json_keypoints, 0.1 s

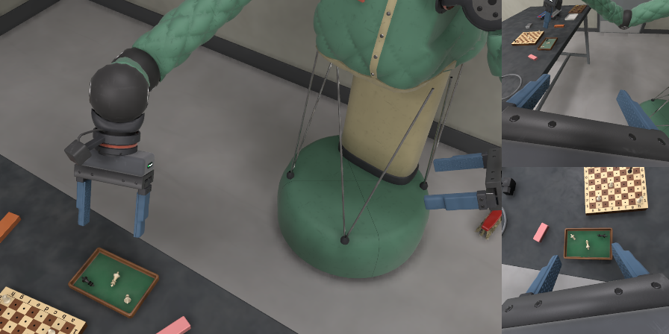R 903 -12 121, 48 23 -84, 44 -90 0, 83. L 544 358 175, 36 -83 -43, -92 -25 -29, 110. Camera 1140 473 804, -51 -43 -74, -64 77 0
{"right": {"points": [844.8, -39.9, 221.8, 880.1, 34.7, 120.5, 925.5, -58.2, 120.6]}, "left": {"points": [500.8, 457.4, 226.7, 484.1, 341.4, 156.8, 604.1, 374.5, 194.0]}}

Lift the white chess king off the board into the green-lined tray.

{"right": {"points": [835.1, -43.4, 230.1, 866.4, 43.5, 129.8, 923.3, -73.0, 130.4]}, "left": {"points": [501.0, 457.3, 226.5, 484.4, 341.4, 156.4, 604.4, 374.5, 193.8]}}
